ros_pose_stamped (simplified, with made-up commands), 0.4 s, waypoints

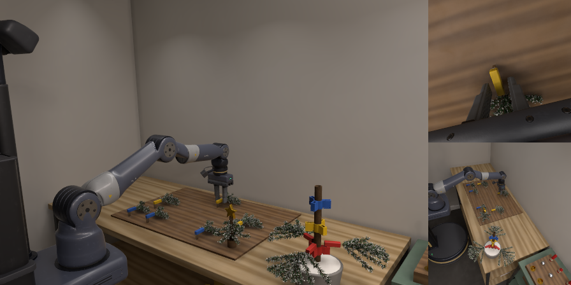R 737 -18 39, 0 0 -100, 0 100 0, 30. Base. Camera -486 -1009 590, 76 63 -18, 64 -77 -4
pose: {position: {x: 0.7374, y: -0.0178, z: 0.0390}, orientation: {x: 0.000, y: 1.000, z: 0.000, w: 0.002}}
gripper: {position: 0.0297}
base: {forward: 0.0000, left: 0.0000, turn_left: 0.000}

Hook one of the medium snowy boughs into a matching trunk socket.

pose: {position: {x: 0.7374, y: -0.0178, z: 0.0393}, orientation: {x: -0.007, y: 1.000, z: -0.001, w: -0.001}}
gripper: {position: 0.0000}
base: {forward: 0.0000, left: -0.0012, turn_left: 0.000}
